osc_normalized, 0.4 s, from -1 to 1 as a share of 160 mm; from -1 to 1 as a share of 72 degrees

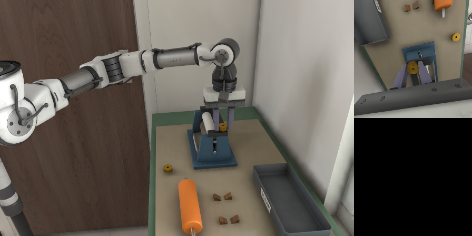R 783 61 150, 0 0 -100, -98 22 0, 28. Base. Camera 463 -614 583, 22 85 -48, 96 -28 -5

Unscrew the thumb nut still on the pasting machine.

[0.002, -0.001, 0.000, -0.001, -0.003, 0.247, 0.30, 0.000, 0.000, 0.000]
